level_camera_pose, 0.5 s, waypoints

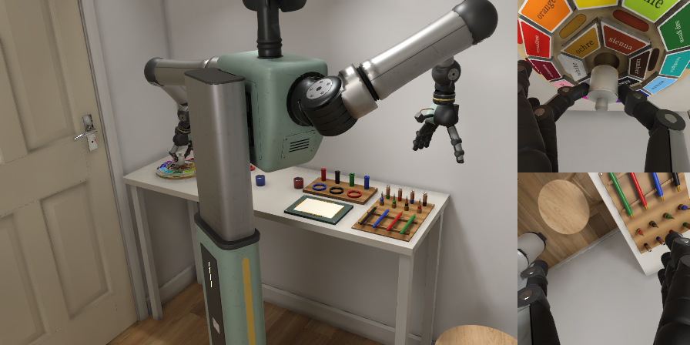R 506 524 1381, 0 100 0, -47 0 88, 126, tips 0 -75 145, 23 74 147, 0 74 147, -23 74 147. L -389 735 2042, -26 91 32, -71 4 -70, 29, tips 0 24 145, 23 -82 143, 0 -23 146, -23 -84 143. Base. Camera 797, -2 38 93, 100 6 0
R626631595500600500453500588126t500500500i500500500m500500500r500500500 L403684760474591532429504430029t500500500i500500500m500500500r500500500 B500500500

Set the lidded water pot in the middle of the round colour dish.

L403688760474591533429505430014t500494498m500509497
